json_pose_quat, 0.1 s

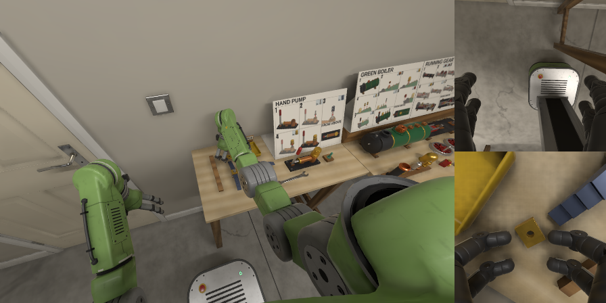R 632 -179 3, 0 0 -100, -70 71 0, 38, tips 18 -27 131, 18 27 130, -18 27 131, -18 -27 130. L 402 222 94, 0 0 -100, 0 -100 0, 126, tips 18 74 147, 18 -74 147, -18 -74 147, -18 74 147. Base. Camera 108 -23 701, 61 -19 -77, -30 -95 0
{"right": {"position": [0.632, -0.179, 0.003], "rotation": [0.002, 0.380, -0.925, -0.001], "gripper": 0.038, "thumb": [0.018, -0.027, 0.131], "index": [0.018, 0.027, 0.130], "middle": [-0.018, 0.027, 0.131], "ring": [-0.018, -0.027, 0.130]}, "left": {"position": [0.402, 0.222, 0.094], "rotation": [0.000, 1.000, 0.000, -0.001], "gripper": 0.126, "thumb": [0.018, 0.074, 0.147], "index": [0.018, -0.074, 0.147], "middle": [-0.018, -0.074, 0.147], "ring": [-0.018, 0.074, 0.147]}, "base": [0.000, 0.000, 0.000]}

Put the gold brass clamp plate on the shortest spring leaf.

{"right": {"position": [0.631, -0.179, -0.004], "rotation": [0.000, 0.379, -0.925, 0.000]}, "left": {"position": [0.402, 0.221, 0.094]}}
